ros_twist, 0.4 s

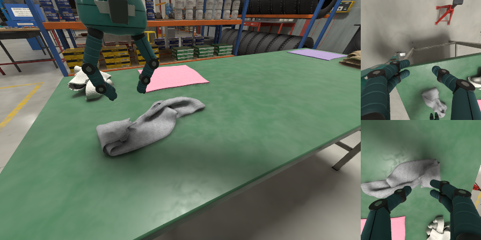R 456 34 936, -3 8 -100, -26 96 8, 38, tips 0 -28 145, 12 27 147, -12 27 147. L 379 341 1001, 0 0 -100, 100 -3 0, 45, tips 0 32 145, 12 -30 146, -12 -31 146. Base. Head -11 37. Camera 193 -17 1045, 78 -16 -60, -20 -98 0

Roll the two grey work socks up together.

right_twist: {linear: {x: -0.004, y: 0.024, z: 0.002}, angular: {x: -0.20, y: -0.05, z: 0.01}}
right_gripper: {position: 0.038}
right_thumb: {thumb_x: 0.000, thumb_y: 0.000, thumb_z: 0.000}
right_index: {index_x: 0.000, index_y: 0.000, index_z: 0.000}
right_middle: {middle_x: 0.000, middle_y: 0.000, middle_z: 0.000}
left_twist: {linear: {x: 0.000, y: 0.000, z: 0.000}, angular: {x: 0.00, y: 0.00, z: 0.00}}
left_gripper: {position: 0.045}
left_thumb: {thumb_x: 0.000, thumb_y: 0.000, thumb_z: 0.000}
left_index: {index_x: 0.000, index_y: 0.000, index_z: 0.000}
left_middle: {middle_x: 0.000, middle_y: 0.000, middle_z: 0.000}
cmd_vel: {linear: {x: 0.000, y: 0.000}, angular: {z: 0.000}}
head: {pan: 0.00, tilt: 0.00}
